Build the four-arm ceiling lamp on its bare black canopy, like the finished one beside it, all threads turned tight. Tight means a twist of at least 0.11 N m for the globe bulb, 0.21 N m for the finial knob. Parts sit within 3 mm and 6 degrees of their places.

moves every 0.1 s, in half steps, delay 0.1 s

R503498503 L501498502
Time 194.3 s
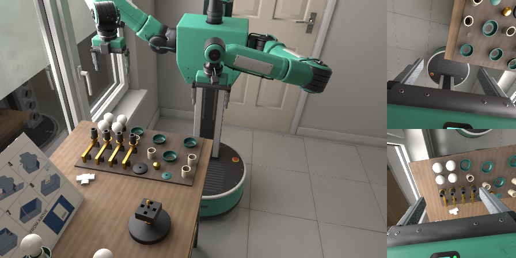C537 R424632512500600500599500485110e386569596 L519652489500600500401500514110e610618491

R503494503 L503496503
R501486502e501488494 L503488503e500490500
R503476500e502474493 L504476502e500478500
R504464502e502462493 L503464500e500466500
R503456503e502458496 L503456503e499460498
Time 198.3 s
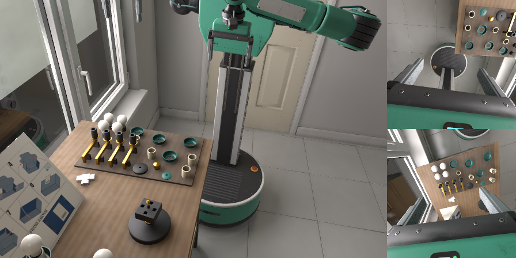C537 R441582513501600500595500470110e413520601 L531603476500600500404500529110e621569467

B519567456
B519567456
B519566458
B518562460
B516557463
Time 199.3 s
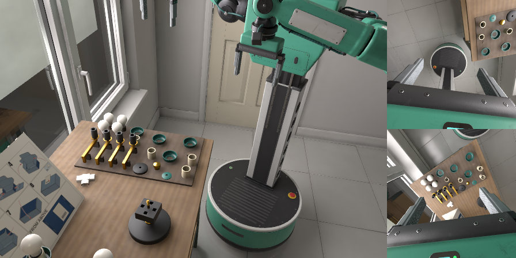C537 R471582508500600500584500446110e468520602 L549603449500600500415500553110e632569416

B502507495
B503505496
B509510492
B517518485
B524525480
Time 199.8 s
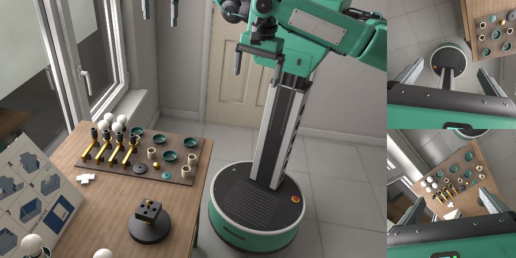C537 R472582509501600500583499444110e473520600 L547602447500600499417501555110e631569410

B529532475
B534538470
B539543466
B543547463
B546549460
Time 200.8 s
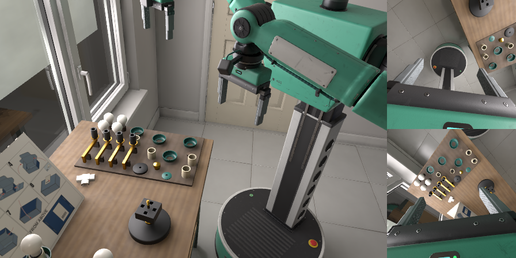C537 R473582481501600500566500425110e497520572 L530603402500600500433500575110e603569349

B539542466
B534537470
B529531475
B522524481
B515517486
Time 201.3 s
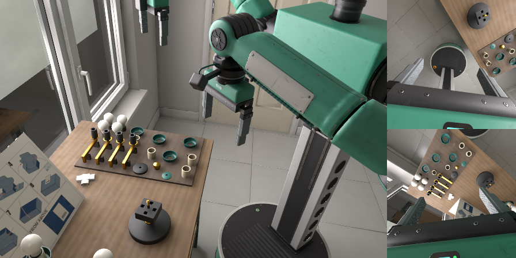C537 R471582470501600500557500418110e506520557 L520603385500600500442500582110e585569323

B508510492
hold
hold
hold
hold
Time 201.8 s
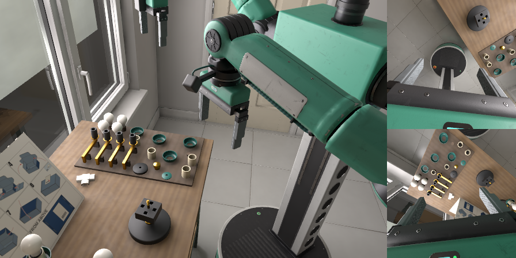C537 R472582469500600500555500417110e508520554 L518602383500600500444500583110e580569317

hold
hold
hold
hold
hold
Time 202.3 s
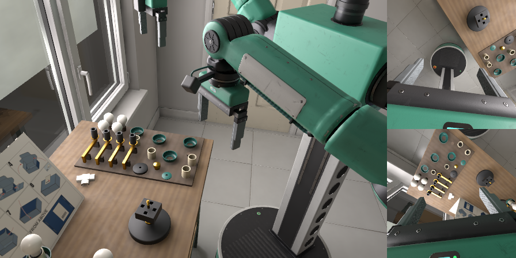C537 R471582468501600500555500417110e507520554 L517603383500600500444500583110e580569317

hold
hold
R501498502500502500500
R496498511498508501500
R486498524497516503500
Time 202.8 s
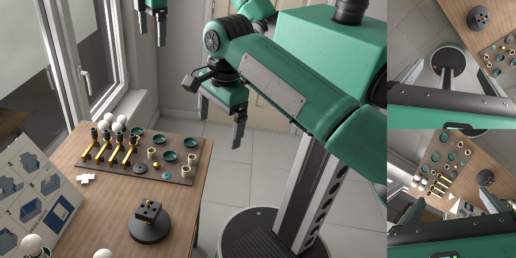C537 R471582469501600500554500416110e507520554 L517603383500600500444500583110e580569317

R478498539497526503500
R471500552497536503500
R465506565495546504500
R463512574494554502500e511544555
R460520584493560501500e511556558
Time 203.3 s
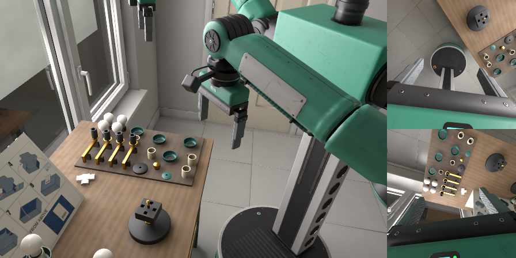C537 R463584482498600496525497403110e510525563 L517603383500600500444500583110e580569317

R458530588493564501500e511564558
R461542588492568499500e510574556
R465556583491572495500e506582555
R470570577491574492500e500592547
R472584564493574488500e493602539
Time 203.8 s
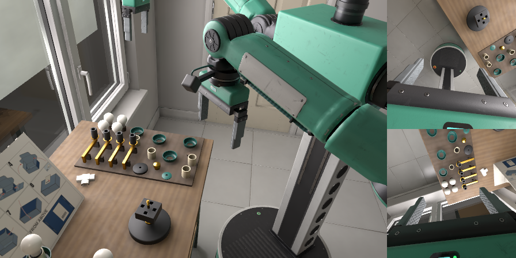C537 R452595504497599489465489407110e514545579 L517602383500600500444500583110e580569317

R475594546494572487500e486606527
R480602526496570485500e477610513
R484606505497566484500e470612501
R489604483500560484500e460612489
R491600464503556485500e453614474
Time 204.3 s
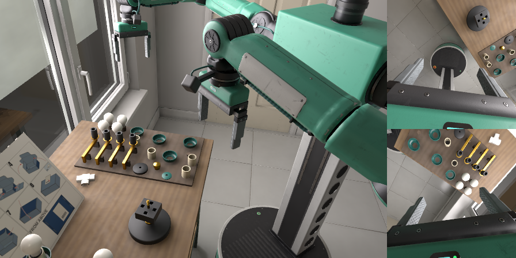C537 R445622511502599485416494447110e510572586 L517603383500600500444500583110e580569317

R494594445504552486500e448604462
R496584431507546489500e445592449
R495570419509542492500e442582439
R499560413509538495500e444564435
R500548415510532500500e448550434
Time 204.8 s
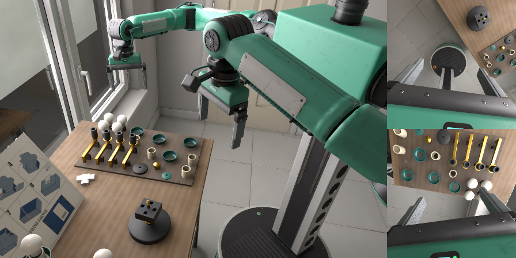C537 R443644494508599489401506487110e498597576 L517603383500600500444500583110e580569317

R501536419510528502500e451536434
R502526423510524502500e454528434
R501518432509522505500e461522439
R503512441508518506500e467514447
R502508452505514506500e473508455
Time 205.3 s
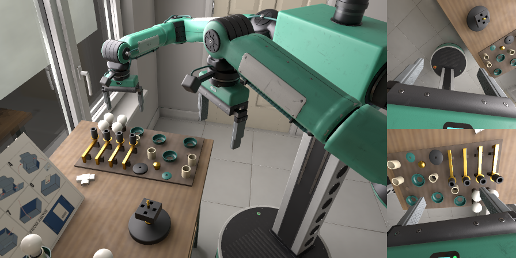C537 R442653474503600497401504511110e486606559 L517603383500600500444500583110e580569317

R502502465504510505500e478506461
R504500476503506503500e486504473
R504500486503502503500
hold
hold
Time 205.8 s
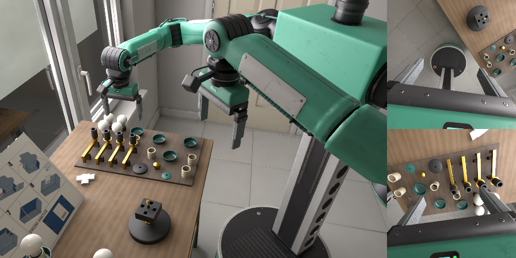C537 R442654467500600500402500518110e481607552 L517603383500600500444500583110e580569317

hold
hold
hold
R504496499
R506494501
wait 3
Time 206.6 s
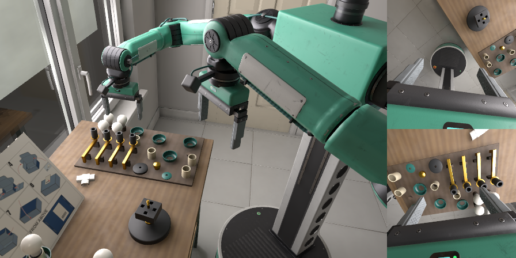C537 R442653467500600500402500518110e481606552 L517603383500600500444500583110e580569317

R503504497500500500460 L521498488e521490488
R503518497500500500460 L541498474e545478476
R504548499500500500460 L565498460e567482466
R506578501500500500460 L580498450
R504598502500500500463 L590498442
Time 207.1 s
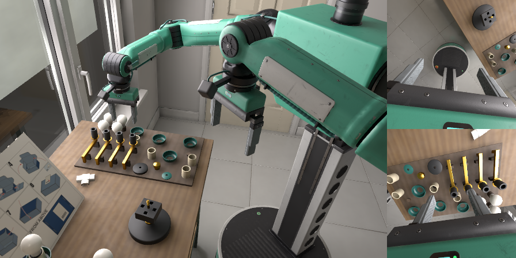C537 R442661467500600500402500518057e482608552 L527603377500600500444500583110e589565313

R503602500 L596498437
R503604500 L600500436
R503598500 L600498436e617516469
R503580500 L594498441e616510478
R504560502 L585498446
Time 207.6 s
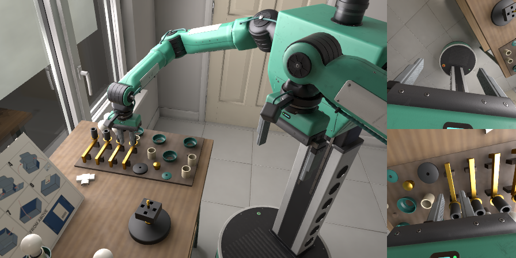C537 R442688467501600500402501518030e484617550 L551602360499600500444500583110e617569302

R503532500 L570500459
L552498468
L527498483
R501498502
L501500502
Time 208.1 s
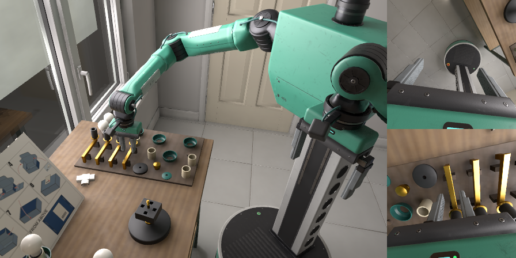C537 R443694466500600500402500518030e484620549 L565603352499600500444500583110e638572300

hold
hold
hold
L506498501
R501498502 L506496501
hold
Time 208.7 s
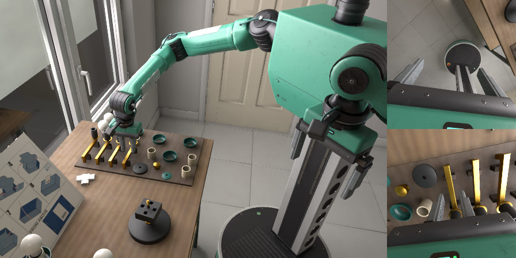C537 R443694466500600500402500518030e484620549 L565603352500600500444500583110e638572300

hold
hold
R501502492
R499508483
R500516484
R501520494
